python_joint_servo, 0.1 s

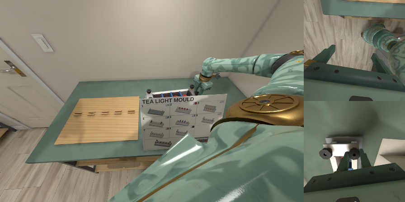R joints 51 92 -75 86 114 -75 121, 314 -609 971, 0 0 -100, -96 27 0, 31. L joints 105 68 -84 127 148 -125 60, 344 291 1196, 0 0 -100, -70 -72 0, 110. Torso joints 432. Base. Head -37 49. Camera 99 -47 1467, 53 -40 -75, -60 -80 0
right.servo_j([0.897, 1.602, -1.304, 1.508, 1.995, -1.307, 2.105])
right.gripper.move(0.031)
left.servo_j([1.835, 1.194, -1.469, 2.216, 2.583, -2.187, 1.044])
left.gripper.move(0.110)
torso.move(0.432)
base.move(0.000, 0.000, 0.000)
head.move(-0.648, 0.849)

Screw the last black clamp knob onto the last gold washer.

right.servo_j([0.876, 1.605, -1.288, 1.508, 1.991, -1.286, 2.547])
right.gripper.move(0.000)
left.servo_j([1.836, 1.191, -1.470, 2.215, 2.583, -2.187, 1.045])
head.move(-0.647, 0.849)
